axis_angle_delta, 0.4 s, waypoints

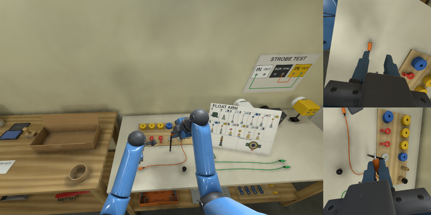R 555 -97 245, 32 35 -88, 90 19 40, 11. L 495 112 118, 11 12 -99, 97 19 14, 34. Base. Camera 113 -5 841, 74 -4 -67, -5 -100 0

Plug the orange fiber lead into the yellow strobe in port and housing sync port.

right position: 0.4 -1.9 1.7; rotation: 0.09 -1.00 0.00 3.5; gripper: 0.0
left position: -0.2 -1.4 -4.3; rotation: 0.09 1.00 0.01 8.0
base: 0.0 0.0 0.0
